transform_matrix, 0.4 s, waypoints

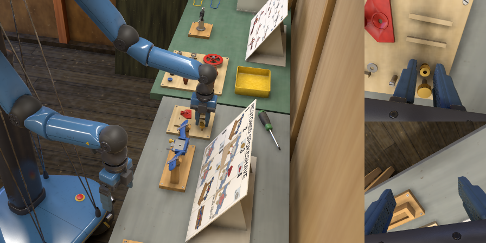R 613 -210 132, 0 0 -100, 0 100 0, 94. L 624 325 33, 0 0 -100, 95 32 0, 27. Base. Camera 1166 -887 1157, -35 68 -65, 87 49 4
right matrix: -1.000 0.000 0.000 0.613 0.000 1.000 0.000 -0.210 0.000 0.000 -1.000 0.132; gripper: 0.094
left matrix: -0.317 0.949 0.003 0.624 0.949 0.317 0.004 0.325 0.003 0.004 -1.000 0.033; gripper: 0.027
base: 0.000 0.000 0.000

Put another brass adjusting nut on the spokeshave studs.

left matrix: -0.316 0.949 0.004 0.624 0.949 0.316 0.004 0.325 0.003 0.005 -1.000 0.034; gripper: 0.009
